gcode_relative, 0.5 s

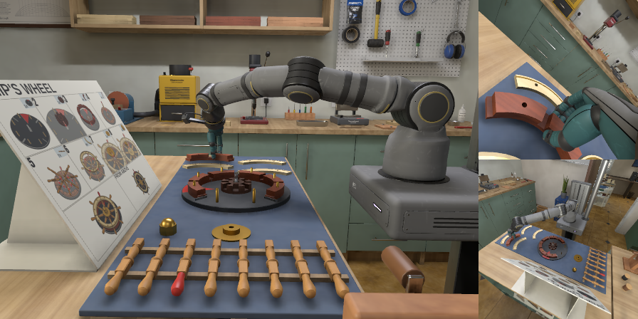R 543 -333 34, 0 0 -100, -16 -99 0, 19, tips 13 23 104, 18 55 105, 3 55 106. Base. Camera 450 808 268, 1 -98 -21, -100 -2 1

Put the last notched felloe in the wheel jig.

G91 G1 X-9.8 Y66.0 Z45.6 A-0.3 B-0.5 C25.6 S4.2
